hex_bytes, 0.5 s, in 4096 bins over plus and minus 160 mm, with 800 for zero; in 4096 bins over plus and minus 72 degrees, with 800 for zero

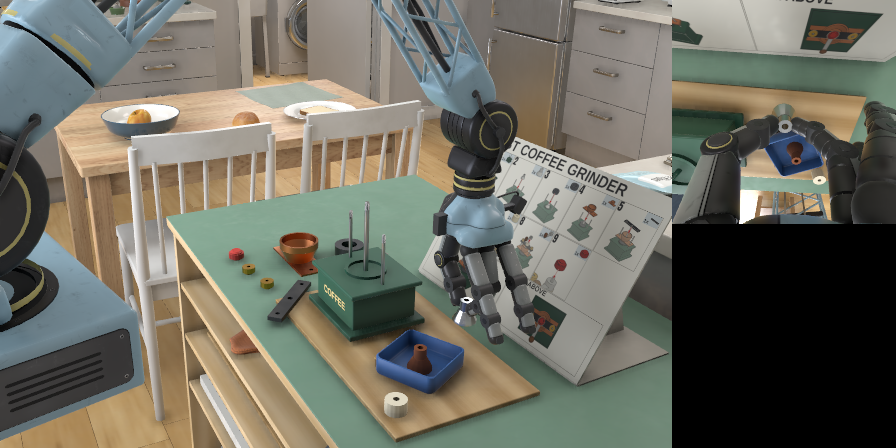R 202 570 1044, 1 100 0, 47 0 -88, 12, tips 0 -18 175, 30 107 170, 0 17 177, -30 109 170. Camera 1445, 0 39 92, 100 0 0

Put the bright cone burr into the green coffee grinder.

7236555017FD7FF5F1FFF8008008008007C181E8008008008007C681E
